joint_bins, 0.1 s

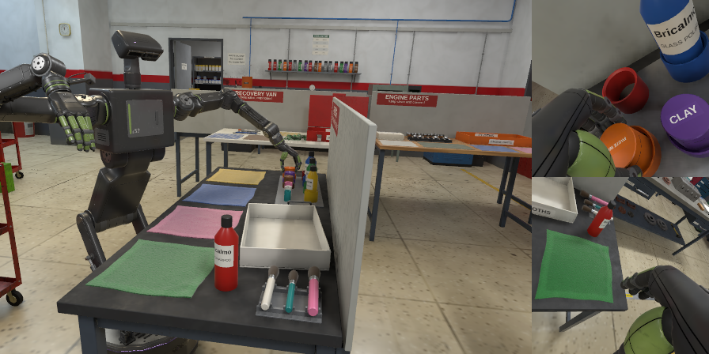R joints 66 95 -37 125 -91 81 -148, 369 -387 304, 0 0 -100, 100 0 0, 96, tips 15 -12 123, 21 106 124, 4 106 125, -13 107 122, -28 104 102. L joints 41 100 -70 93 60 -34 61, 364 646 57, 1 -1 -100, -74 -67 0, 49, tips 15 -15 124, 21 -78 125, 4 -79 125, -12 -73 122, -28 -90 109. Torso joints 442. Base. Camera 1360 -832 481, -59 76 -25, 78 62 4

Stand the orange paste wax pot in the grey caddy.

128 128 128 128 128 128 128 255 128 128 128 128 128 128 128 128 128 128 128 128 128 128 128 128 128 128 127 128 129 128 90 128 128 128 128 128 128 128 128 128 128 128 128 128 128 128 128 128 128 128
